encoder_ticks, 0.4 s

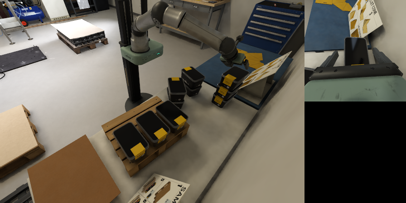R joints 22 59 48 68 8 47 -96, 737 176 1045, 20 72 -67, 97 -5 23, 110. Torso joints 569. Base. Camera 921 -681 1484, -50 47 -73, 68 73 0
2303,2723,2591,2818,2140,2588,951,110,569,0,0,2048

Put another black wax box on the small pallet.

2268,2777,2576,2776,2128,2575,943,110,569,0,0,2048
